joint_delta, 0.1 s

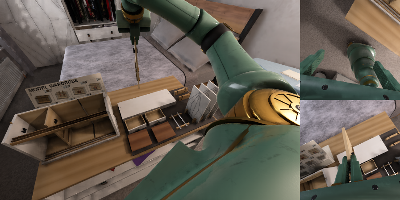R joints 96 55 -65 104 117 -140 125, 518 -361 1302, 46 -30 -84, -55 -83 0, 6. L joints 92 61 -85 120 129 -114 97, 390 269 1133, 0 0 -100, 0 -100 0, 110. Torso joints 443. Base. Head -43 46. Camera 94 -55 1482, 51 -47 -72, -68 -73 0

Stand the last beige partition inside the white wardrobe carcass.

R504496496500503496506494 L497504502498498502493500 B501504503 E501500
